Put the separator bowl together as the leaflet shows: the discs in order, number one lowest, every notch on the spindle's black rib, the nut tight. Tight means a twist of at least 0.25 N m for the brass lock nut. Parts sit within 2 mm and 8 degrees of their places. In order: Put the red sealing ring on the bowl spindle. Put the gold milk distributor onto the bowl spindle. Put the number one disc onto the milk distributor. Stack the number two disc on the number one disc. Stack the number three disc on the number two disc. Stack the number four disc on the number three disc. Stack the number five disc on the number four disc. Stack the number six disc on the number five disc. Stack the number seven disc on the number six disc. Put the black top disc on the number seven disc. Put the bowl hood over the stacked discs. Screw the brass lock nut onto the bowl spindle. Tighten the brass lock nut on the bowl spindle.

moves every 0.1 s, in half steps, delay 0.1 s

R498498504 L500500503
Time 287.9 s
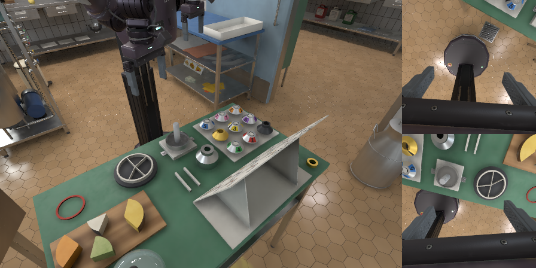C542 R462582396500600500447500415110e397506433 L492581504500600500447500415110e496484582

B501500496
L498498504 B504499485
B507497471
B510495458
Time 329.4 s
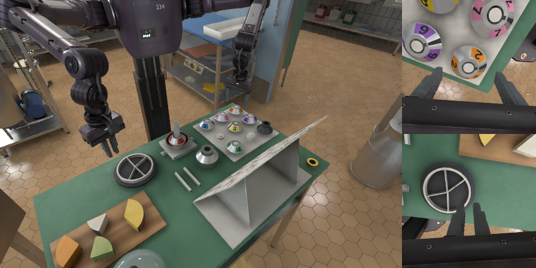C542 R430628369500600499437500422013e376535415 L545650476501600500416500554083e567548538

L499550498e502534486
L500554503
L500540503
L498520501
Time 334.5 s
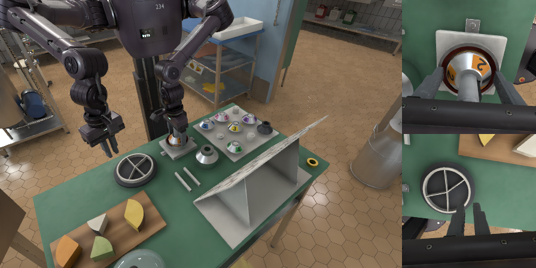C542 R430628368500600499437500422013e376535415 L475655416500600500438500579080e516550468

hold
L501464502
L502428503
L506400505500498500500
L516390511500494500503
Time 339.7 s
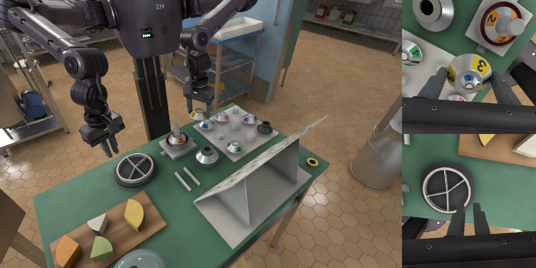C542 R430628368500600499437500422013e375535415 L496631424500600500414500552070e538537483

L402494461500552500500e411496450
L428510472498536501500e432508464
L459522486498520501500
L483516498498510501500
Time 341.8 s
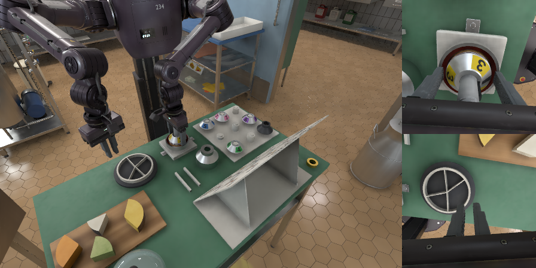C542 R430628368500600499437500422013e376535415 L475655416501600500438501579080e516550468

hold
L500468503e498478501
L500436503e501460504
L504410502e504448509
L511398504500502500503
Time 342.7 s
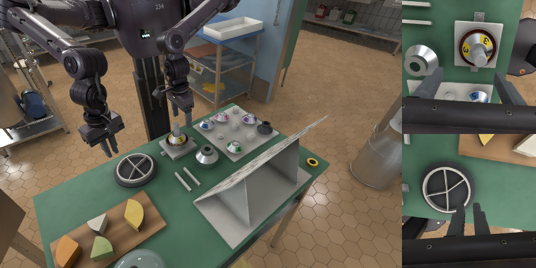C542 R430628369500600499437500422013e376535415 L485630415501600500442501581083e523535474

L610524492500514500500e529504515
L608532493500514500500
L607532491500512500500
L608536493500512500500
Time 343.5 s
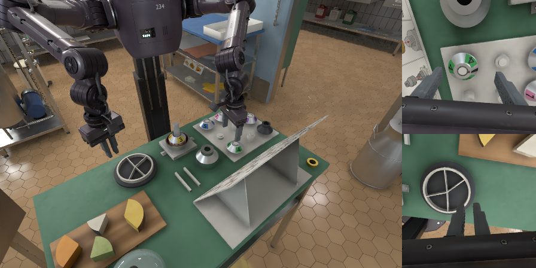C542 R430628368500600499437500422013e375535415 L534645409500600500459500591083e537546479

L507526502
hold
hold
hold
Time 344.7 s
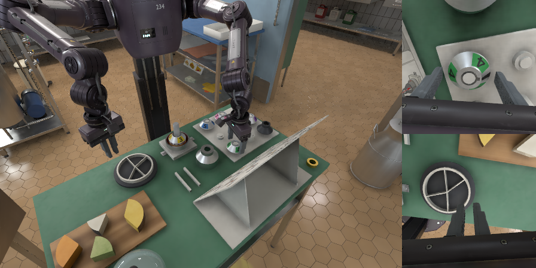C542 R430628368500600499437500422013e375535415 L536660409500600500462500592083e535555477

hold
hold
L501498504500500500474
L501500504
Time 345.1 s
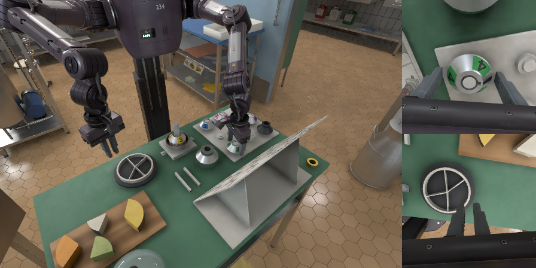C542 R430628368500600499437500422013e375535415 L536662409500600500462500592083e535557477

hold
hold
hold
hold
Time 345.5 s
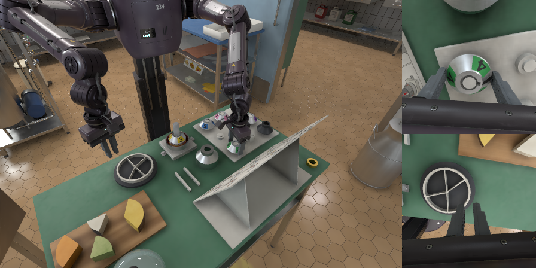C542 R430628368500600499437500422013e375535415 L536662409500600500462500593071e535558477

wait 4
L502498506
hold
hold
hold
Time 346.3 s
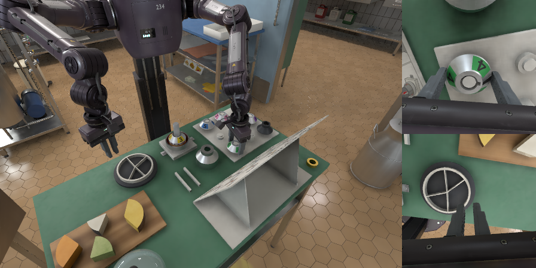C542 R430628368500600499437500422013e375535415 L536662409500600500462500592070e535558477

L498478504
L496454505
L482432506498496501500
L459422509500494500500
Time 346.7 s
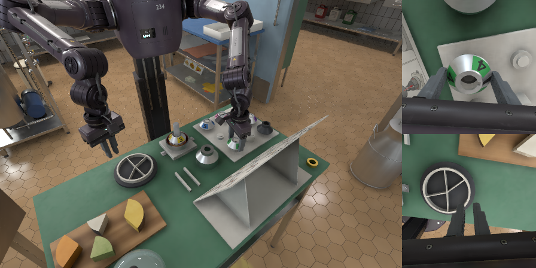C542 R430628368500600499437500422013e375535415 L534653409500600500461500592070e537552479

L429426512500490500500
L401440515500488500500
L391446516501486502500e477474487
L389446512501486502500e464470480
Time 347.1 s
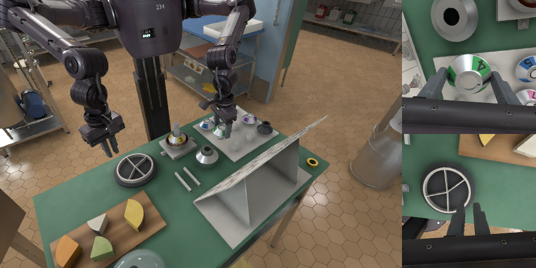C542 R430628368500600499437500422013e375535415 L515639412500600499453501588070e537544479

L387452514500486500500e455464477
L387460516500484500500e449466476
L384472516501484502500e442476474
L387490516501486502500e442498471
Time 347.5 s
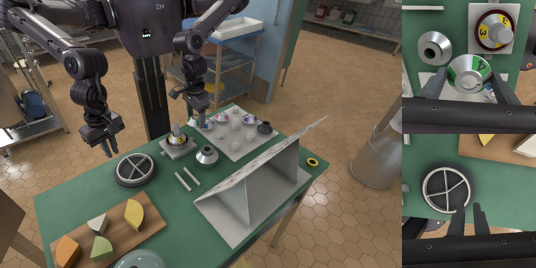C542 R430628368500600499437500422013e375535415 L492630414501600500444501583070e530537476

L414510513500490500500e456514476
L449522509e468518482
L479516506498498501500
hold
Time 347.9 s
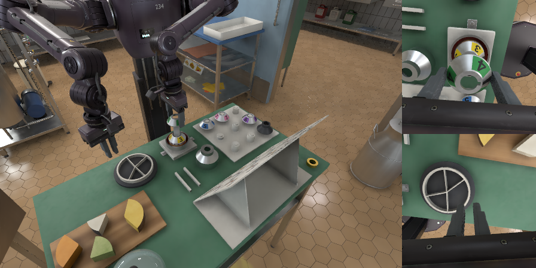C542 R430628368500600499437500422013e376535415 L475633416501600500439500579070e520538471

hold
L500498503
L498502501
L498518501503500500500
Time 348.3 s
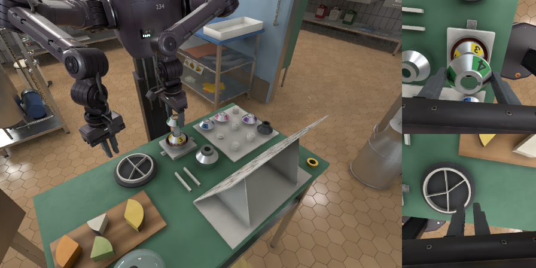C542 R430628369500600499437500422013e376535415 L475633416500600500438501579070e520539471

L500534503
L501544502
L501546502
L501548504
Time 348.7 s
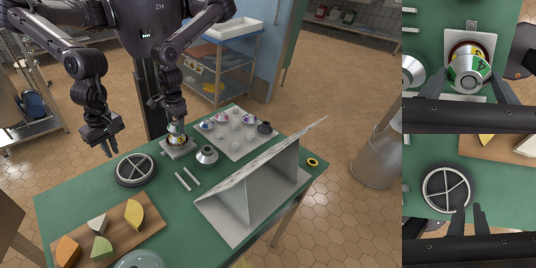C542 R430628368500600499437500422013e376535415 L475641416500600501438499579070e518543470

L501548504
L500544503
L501538504500500500510
L501522504
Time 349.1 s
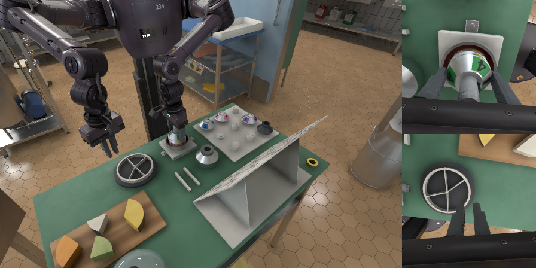C542 R430628368500600499437500422013e376535415 L475652416500600501438499579070e517550468

hold
hold
hold
hold
L501462502e498474501
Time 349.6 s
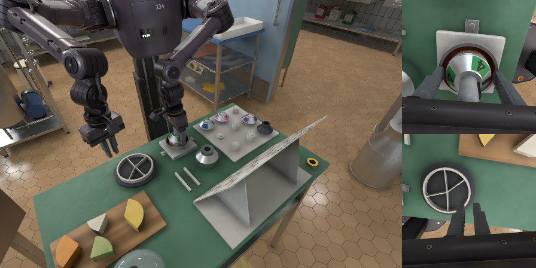C542 R430628368500600499437500422013e376535415 L475654416500600501438499579080e517552468

L502424503
L509398511499506498500
L521392524500516500503
L551426549500538500500
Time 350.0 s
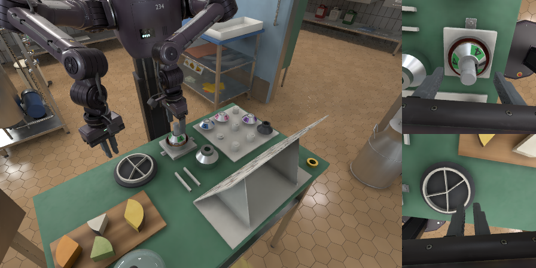C542 R430628368500600499437500422013e376535415 L476637417501600500442500581080e519542470

L578476576500560500500e581458556
L593518588501570502500e582476561
L590542587501574502500e572492558
L582556584500574500500
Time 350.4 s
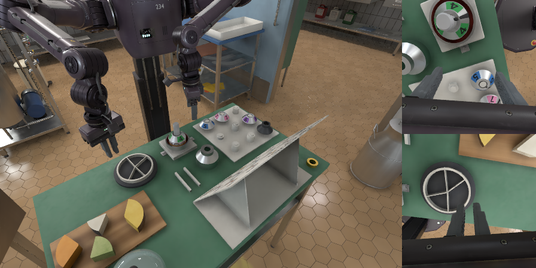C542 R431628369500600499437500422013e376535415 L496635435500600500491500600083e540532486

L570562575500570500500
L546564550500558500500
L523556527500542500500
L510532510502522499500
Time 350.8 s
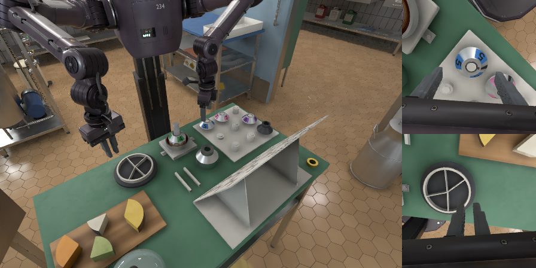C542 R430628369500600499437500422013e376535415 L507648446500600500532500595083e547535492

L502510503
L500500503500502500500
hold
hold
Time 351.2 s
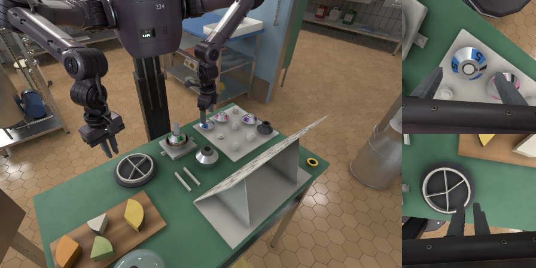C542 R430628368500600499437500422013e375535415 L507650447500600500538499592083e547536491

hold
hold
L500498500
L499498498
hold
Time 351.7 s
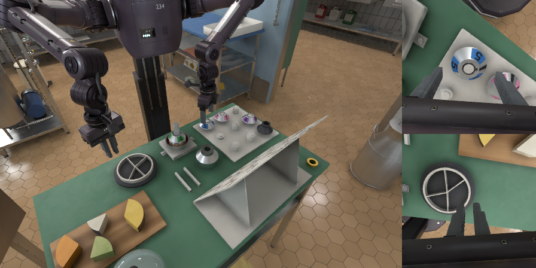C542 R430628368500600499437500422013e376535415 L507650446500600500538500592083e547536491

hold
hold
L502526503
L504552505498500501500e507548492
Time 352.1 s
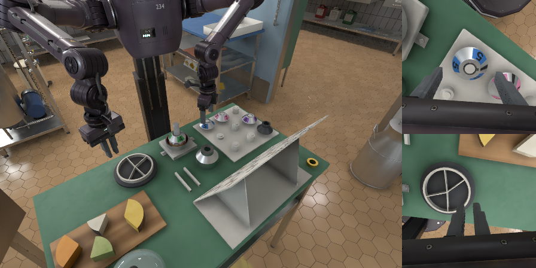C542 R430628368500600499437500422013e376535415 L507651446500600500538500592083e547536491

L502554506e508554494
L501540504e497532490
L501520504e493514490
L500504503e496508495
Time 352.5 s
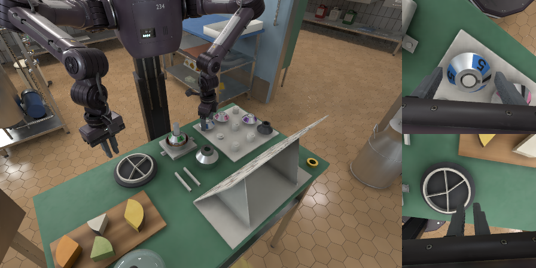C542 R430628368500600499437500422013e376535415 L508662446500600500538500592083e548545489

hold
L501500502500500500474
hold
hold
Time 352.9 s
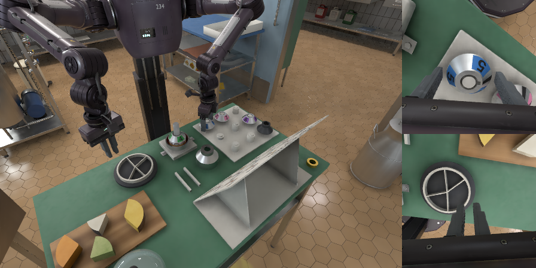C542 R430628368500600499437500422013e375535415 L508662446500600500538500592083e548546489

L500498503
hold
hold
hold
hold
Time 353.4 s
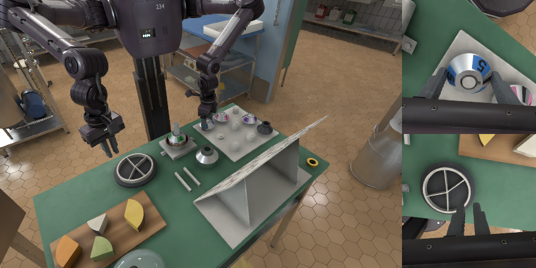C542 R430628368500600499437500422013e376535415 L507662446500600500538500592070e548546489

L501478502
L498452501500498500500
L490430493500488500500
L478416481500474500500
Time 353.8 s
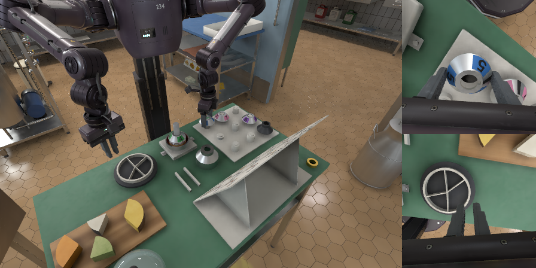C542 R430628368500600499437500422013e376535415 L507655446500600500536500593070e548543490

L458414462500454500500
L439420443500436500500e454478460
L429428434500428500500e441484449
L422440428500426500500e432496444
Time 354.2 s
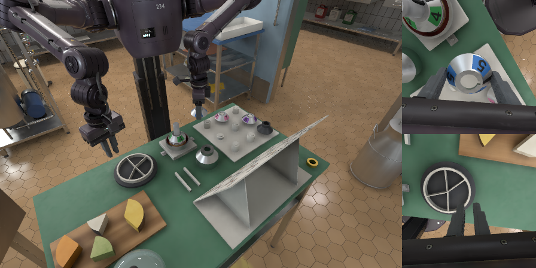C542 R430628369500600499437500422013e376535415 L496636435500600499497501600070e543536487

L418464426500426500500e418504439
L420486428500430500500e404504440
L440508445500448500500e419514454
L464520467497470500500
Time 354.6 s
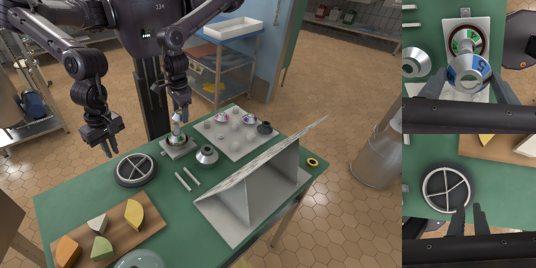C542 R430628368500600499437500422013e376535415 L477631418501600501443499582070e522536472

L486516488497486500500
L500504500498496501500
hold
hold
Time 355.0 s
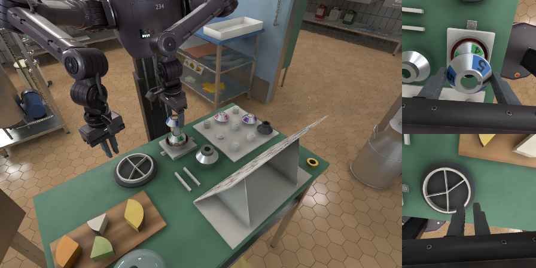C542 R430628368500600499437500422013e376535415 L476633416500600500438500579070e519539471

hold
hold
L501516504
L502534503
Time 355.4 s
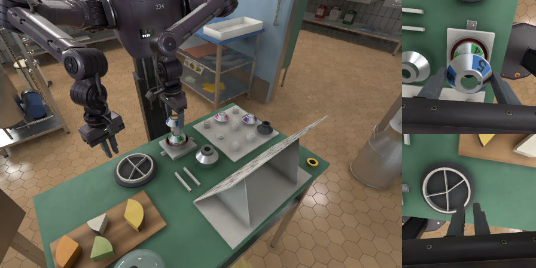C542 R430628368500600499437500422013e376535415 L475635416500600500438500579070e519539471

L502544503500498500500
L501546504
L501546504
L501544502
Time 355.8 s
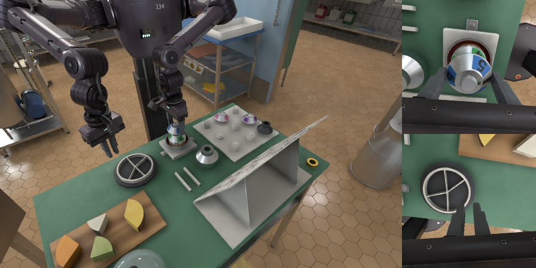C542 R430628368500600499437500422013e376535415 L476644416500600501438500578070e519544470

L501542504
L501538504499500498510
L500522503
hold
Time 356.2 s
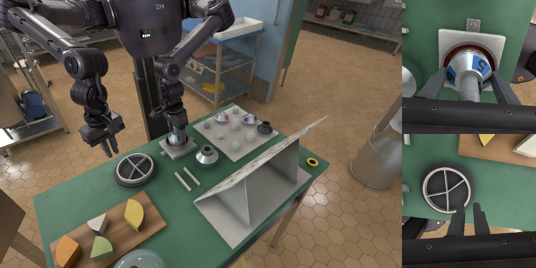C542 R430628368500600499437500422013e376535415 L475653416501600500438500578070e517551468

hold
hold
hold
hold
hold
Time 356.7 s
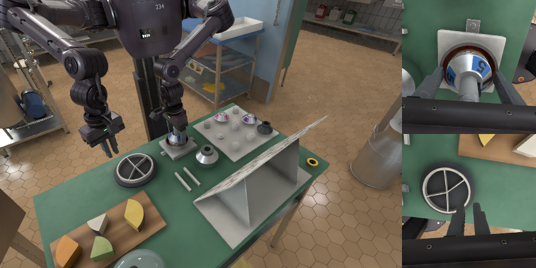C542 R430628368500600499437500422013e376535415 L475653416501600500438500578080e517551468

hold
hold
L502498503
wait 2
L501498504
hold
L501492504
L501468504e498478501
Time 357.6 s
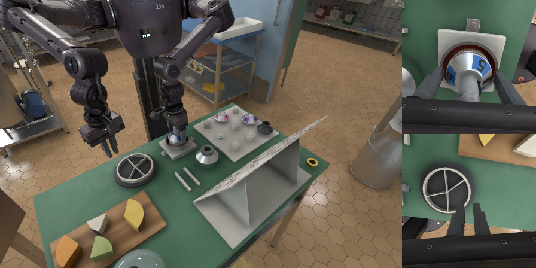C542 R430628368500600499437500422013e376535415 L476652416501600500438501578080e517550469

L502438503
L506410505
L514398512501498502503
L549424528501490502500
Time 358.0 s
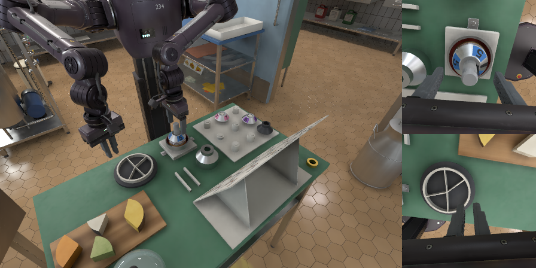C542 R430628368500600499437500422013e376535415 L477637416501600500437501578080e520543470

L585462546500484500500e571474544
L603492552500482500500e581488554
L607508554501480502500e578500556
L604516554500480500500
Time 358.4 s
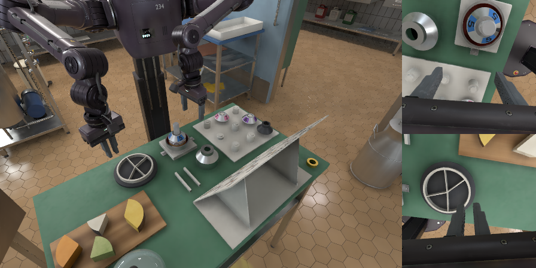C542 R430628368500600499437500422013e376535415 L498631427500600500427500568083e540536484

L601520553500480500500
L601522556500480500500
L603522555502480499500e553512565
L603522555502480499500e544510564
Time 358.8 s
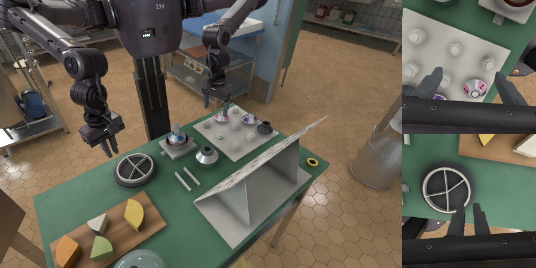C542 R430628368500600499437500422013e375535415 L518635437500600500418500558083e551538495

L603520552500480500500e540508568
L601520553500480500500
L603522555500482500500
L601524553500482500500
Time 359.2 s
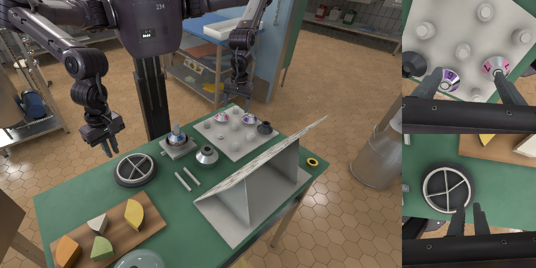C542 R430628369500600499437500422013e375535415 L545641450500600500410500543083e563541516

L592528548500480500500
L561540534502482499500e509518521
L528544517500488497500e501514494
L508526504499494498500
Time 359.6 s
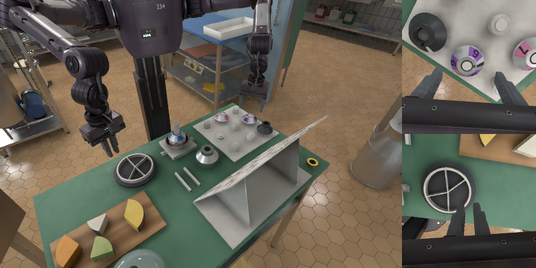C542 R431628369500600499437499422013e376535415 L559648457500600500405500532083e565545523

hold
L498498501
hold
hold
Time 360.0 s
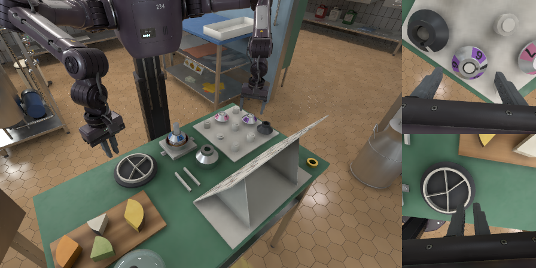C542 R430628369500600499437500422013e376535415 L559650457500600500405500530083e565546523

hold
L496500501
hold
hold
L498498501
